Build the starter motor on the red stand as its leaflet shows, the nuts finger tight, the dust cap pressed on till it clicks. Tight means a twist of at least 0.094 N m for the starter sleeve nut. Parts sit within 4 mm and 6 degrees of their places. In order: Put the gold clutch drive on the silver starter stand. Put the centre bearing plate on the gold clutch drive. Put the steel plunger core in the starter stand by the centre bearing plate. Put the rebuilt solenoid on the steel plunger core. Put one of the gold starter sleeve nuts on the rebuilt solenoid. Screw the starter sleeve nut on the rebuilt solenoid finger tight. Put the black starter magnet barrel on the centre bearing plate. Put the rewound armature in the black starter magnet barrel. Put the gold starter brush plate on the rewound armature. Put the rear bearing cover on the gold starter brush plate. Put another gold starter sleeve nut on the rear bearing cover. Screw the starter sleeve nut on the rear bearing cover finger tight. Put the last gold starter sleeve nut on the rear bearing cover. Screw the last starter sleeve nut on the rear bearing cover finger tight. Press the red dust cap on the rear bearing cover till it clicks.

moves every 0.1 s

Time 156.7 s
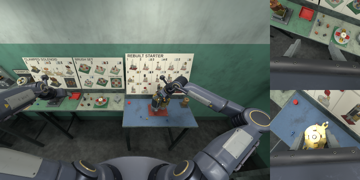C546 R545642373464586537572500570055e621595296 L386626359486582556597500524076e413543258 E500545

hold
hold
R500500499500500500510
R500500499500500500509
hold
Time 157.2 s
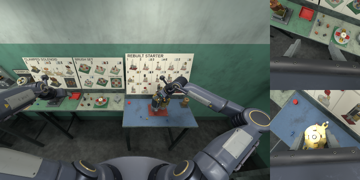C546 R545643373464586537572500570062e621595296 L386626359486582556597500524076e413543258 E500545

hold
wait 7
R501499498
hold
hold
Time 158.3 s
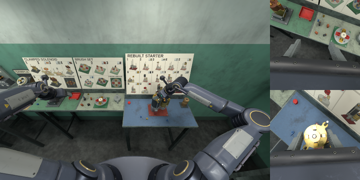C546 R545643373464586537572500570064e621595295 L386626359486582556597500524076e413543258 E500545

hold
R500488500
R499475500500500500527
R493461501
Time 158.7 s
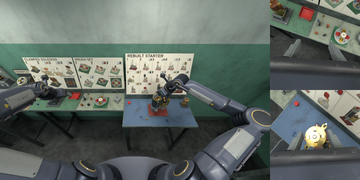C546 R545637373464586537572500570064e620593295 L386626359486582556597500524076e413543258 E500545

R485459503
R468473509501502501500
R454495514502504501500e473496530
R446511516502505502500
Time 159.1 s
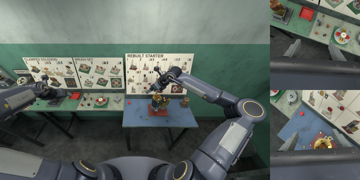C546 R531629378465585539574500567091e613587302 L386626359486582556597500524076e413543258 E500545

R445517516502505502500
R448521515503506502500
R449521515503506502500
R449523515503506502500e460511530
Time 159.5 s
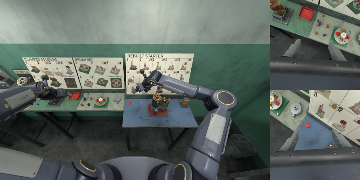C546 R509638385466583544579500561091e598588316 L386626359486582556597500524076e413543258 E500545

R449524516503505502500
R450525515503505502500
R450525514503506501500
R451526514503506501500
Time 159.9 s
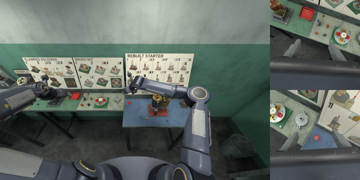C546 R488648391468581550584500554091e579593327 L386626359486582556597500525076e413543258 E500545

R452528514503505502500
R453530515503505502500e451525514
R455531514503505502500
R461534512502505501500
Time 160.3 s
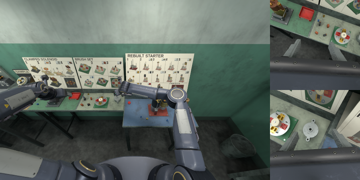C546 R469660398470579554588500548091e559602333 L386626359486582556597500524076e414543258 E500545

R468536509502504501500
R481530505
R494521502
R501510500
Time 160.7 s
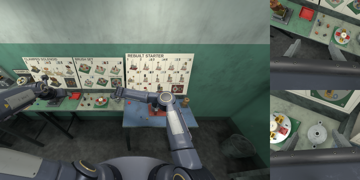C546 R462671400471578556589500546091e548609334 L386626359486582556597500524076e414543258 E500545

hold
hold
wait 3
R502499500
hold
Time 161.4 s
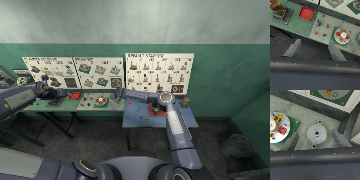C546 R462672400471578556589500546091e548610334 L386626359486582556597500524076e414543258 E500545

hold
hold
R500503504500502500488
R499508508500503500500
R499517508500503500500
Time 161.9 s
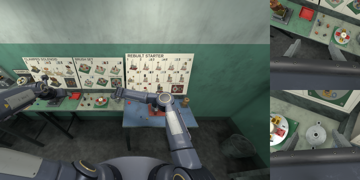C546 R462674402473578556590500544091e546612334 L386626359486582556597500524076e414543258 E500545

R500522505500502500500
R500524502
R501518501501501500500
R501512499
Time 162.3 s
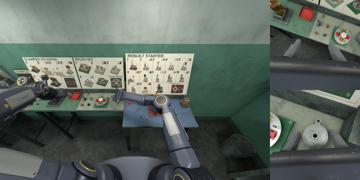C546 R462682404474578557591500542079e543617333 L386626359486582556597500524076e414543258 E500545

R501505499
hold
R501500499
R501499499500500501460
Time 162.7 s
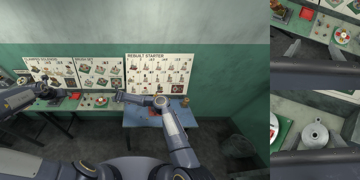C546 R462685404474578557591500542079e543618333 L386626359486582556597500524076e414543258 E500545

R501499499500500501460
R501499499500500500460
R501499499500500500460
R501499499500500500490
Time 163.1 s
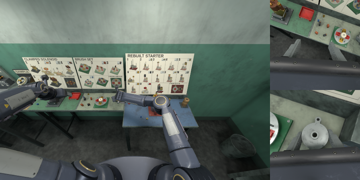C546 R462685404474578557591500542067e543618334 L386626359486582556597500524076e414543258 E500545

R501499499500500500490
R501499499500500500490
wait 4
R501492499
R501484499
R500470499
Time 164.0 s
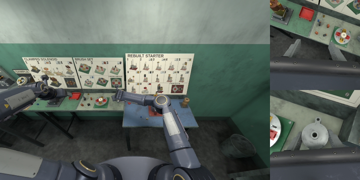C546 R462681404474578557591500542067e544616333 L386626359486582556597500524076e414543258 E500545

R501459498
R505447498500501500500
R510443497500502500500e513473498
R516443494500502500500
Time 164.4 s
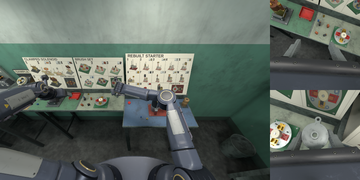C546 R464660403475578558591500540067e547606333 L386626359486582556597500524076e414543258 E500545

R523448492500503500500
R531451489500503500500
R538457486500503500500
R545463484500503500500
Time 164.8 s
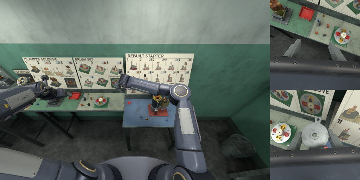C546 R477641398477577559593500537067e559593330 L386626359486582556597500524076e414543258 E500545

R549471483500503500500
R552477482499503500500e547482484
R555482481499504500500e549485481
R555486480
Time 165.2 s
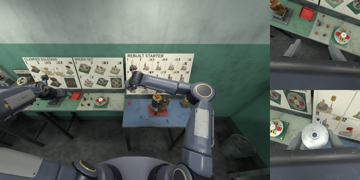C546 R498632391480578560595500532067e578585324 L386626359486582556597500524076e414543258 E500545

R557487480500503500500
R556489480500503500500
R557489480500504500500e544488466
R555490481499503500500e541491465
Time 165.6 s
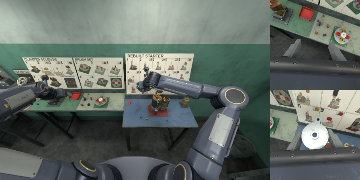C546 R520628383482577561596500528067e597578311 L386626359486582556597500524076e413543258 E500545

R556491481499503500500e539491461
R557491480500503500500e537490456
R556493480500503500500e534492454
R553496481500503500500e529495456
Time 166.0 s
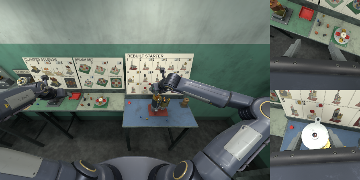C546 R540625376484578561597500525067e612574293 L386626359486582556597500524076e413543258 E500545

R545499484e524499462
R529504489
R514507495
R504506498
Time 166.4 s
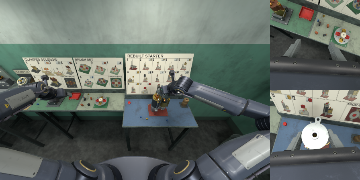C546 R553627371485578561597500524067e619574282 L386626359486582556597500524076e413543258 E500545

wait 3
R500499499
hold
R499499499
hold
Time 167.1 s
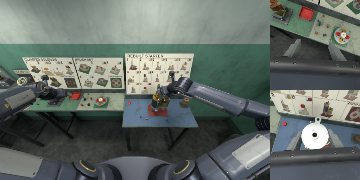C546 R553627371485578561597500524067e619575282 L386626359486582556597500524076e413543258 E500545

hold
hold
R496500500
R492501502
R488503504
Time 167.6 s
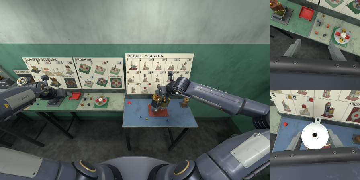C546 R551628372485578561597500524067e618574284 L386626359486582556597500524076e413543258 E500545

R486504504500500501500
R487506502
R492506501
R496506500
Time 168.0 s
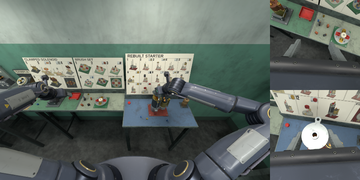C546 R546630373485578561597501524067e616575289 L386626359486582556597500524076e413543258 E500545

R499506499
R500506498
R501508498
R501512499
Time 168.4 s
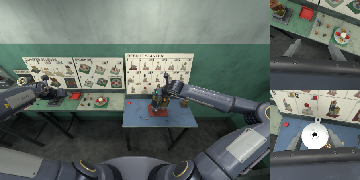C546 R546634373485578561597500524067e616576289 L386626359486582556597500524076e413543258 E500545

R500516499
R499513499
R500510499
R500507499e502507503
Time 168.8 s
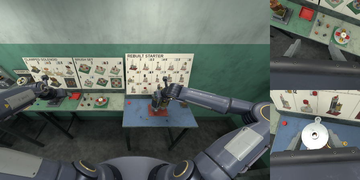C546 R546639373485578561597500524067e616578291 L386626359486582556597500524076e413543258 E500545

R500506499
R500505499
R500504499
hold
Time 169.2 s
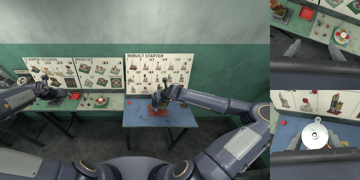C546 R546641373485577561597500524067e617580292 L386626359486582556597500524076e413543258 E500545

hold
hold
R500500499500500500512
hold
hold
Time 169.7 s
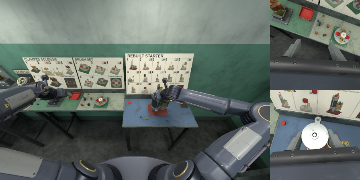C546 R546641373485577562597500524074e617580292 L386626359486582556597500524076e413543258 E500545

hold
hold
hold
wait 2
R500490499
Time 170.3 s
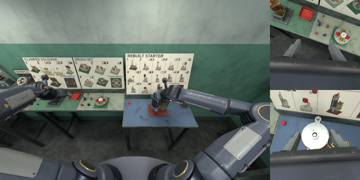C546 R546641373485577561597500524079e617580292 L386626359486582556597500524076e413543258 E500545

R499479498500500500460
R496468493500500500460
R490464485499502500460e493481491
R481473473498505499500
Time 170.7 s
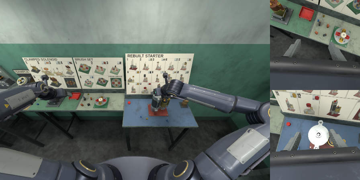C546 R543629369486578561598501522070e615574289 L386626359486582556597500524076e413543258 E500545

R473488463497507499460
R471507460497509499467
R474521463496510500500
R481536471496509500500e481503527
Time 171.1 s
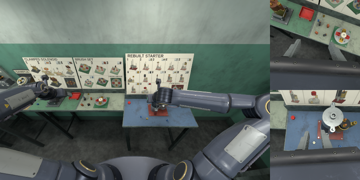C546 R532633355494581559600500509030e607566291 L386626359486582556597500524076e413543258 E500545

R487546479496509500500e483514534
R492552485496509500500e484522538
R496552489496509500500e484526536
R498554492496510500500e484532537
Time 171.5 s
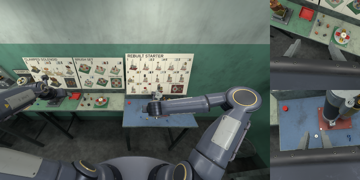C546 R529652350501584555600500498030e600574305 L386626359486582556597500524076e413543258 E500545

R499553494497509500500e485535534
R499551496498508500500e486535530
R500545497498505500500e490533523
R501531498499503500500e495525514
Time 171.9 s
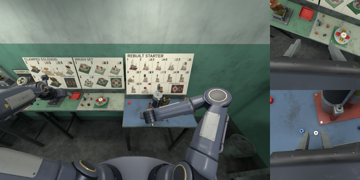C546 R529674348507586551599500487030e595588317 L386626359486582556597500524076e413543258 E500545

R501520498
R501509499
hold
R500499499
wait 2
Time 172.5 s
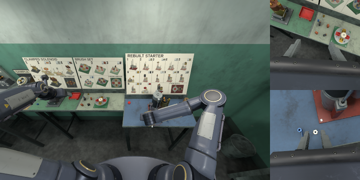C546 R529678348508586551599500486030e594592320 L386626359486582556597500524076e413543258 E500545

R501501501500503500500
R502503503500507500500
R502505504500513500500
R503506505500517500500
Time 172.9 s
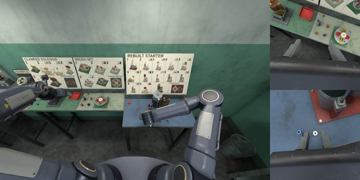C546 R529679349512586550597500476030e592593322 L386626359486582556597500524076e413543258 E500545

R503507505500519500500
R503509505500519500500
R502511503500516500500
R502513502500511500500
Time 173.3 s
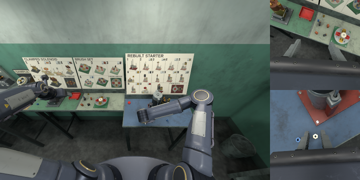C546 R530682351523586546589500455030e586598326 L386626359486582556597500524076e413543258 E500545

R501511500500506500500
R501507499
R501503499
hold
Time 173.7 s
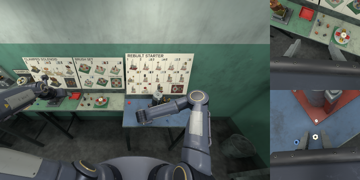C546 R531686352527586543585499448030e584601327 L386626359486582556597500524076e414543258 E500545

hold
R501500499501500501470
hold
R501499499500500500500
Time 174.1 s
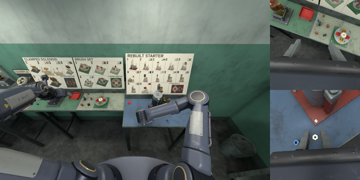C546 R531687352527586544585500448029e585601327 L386626359486582556597500524076e414543258 E500545

hold
hold
hold
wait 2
R500494499e503499499
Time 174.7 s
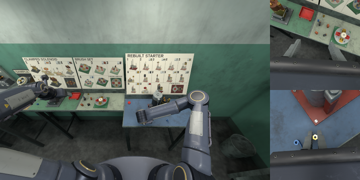C546 R531686352527586544585500448012e584601327 L386626359486582556597500524076e413543258 E500545

R500486499e503496498
R501474499
R501463499
R501453500500501500500
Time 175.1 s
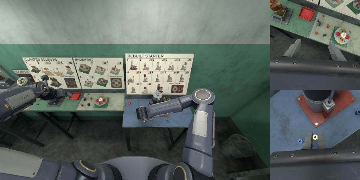C546 R531675352527586544585500448012e586595325 L386626359486582556597500524076e413543258 E500545

R501447501500502500500
R502444503500503500500e506468484
R503444504500503500500e507471483
R505445507500504500500e506474483
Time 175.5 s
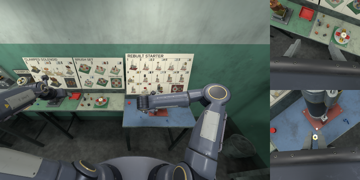C546 R531652353528586543583500445012e589582318 L386626359486582556597500524076e413543258 E500545

R507446510e505475482
R509448516500503500500e504479484
R512453522500503500500e503484487
R517463531500504500500e502492493
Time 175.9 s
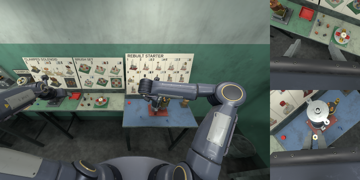C546 R535632361530586541581500441012e591573311 L386626359486582556597500524076e413543258 E500545

R520473539501503500500e502499498
R522485541501503499500e501505503
R519494536
R512503522
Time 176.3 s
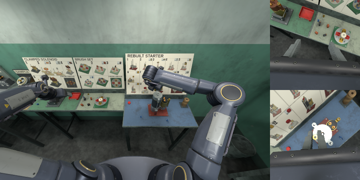C546 R543626377532586540579500438012e591573312 L386626359486582556597500524076e413543258 E500545

R506508510501500500500
hold
hold
R500500498
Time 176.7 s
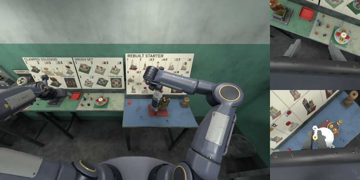C546 R544629378532586541579500438012e591575312 L386626359486582556597500524076e413543258 E500545

hold
R501500500
R503500503
R506501506
R510503510
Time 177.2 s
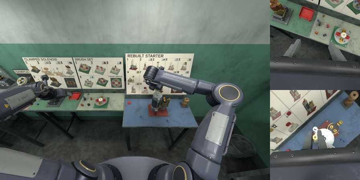C546 R545629379532586540579500438012e591575313 L386626359486582556597500524076e413543258 E500545

R512505512
R510507510
R506507506
R503506502
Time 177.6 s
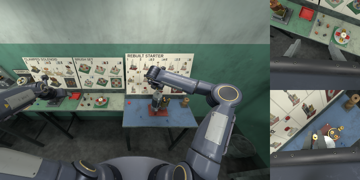C546 R548632383532586540579500438012e593577313 L386626359486582556597500524076e413543258 E500545

R501505500
R500505499
R500505499
R501504499
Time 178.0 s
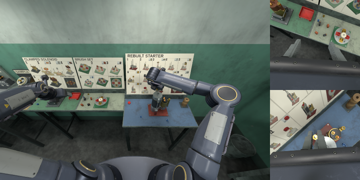C546 R549634384532586541579500438012e593578314 L386626359486582556597500524076e413543258 E500545

R501504498
hold
R500501498
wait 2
R500501498499500500510
R500501498499500500509
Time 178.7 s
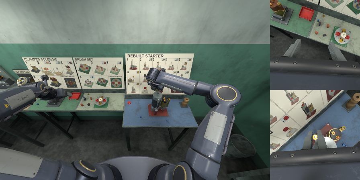C546 R549635384532586541579500438012e593578314 L386626359486582556597500524076e413543258 E500545

hold
hold
hold
hold
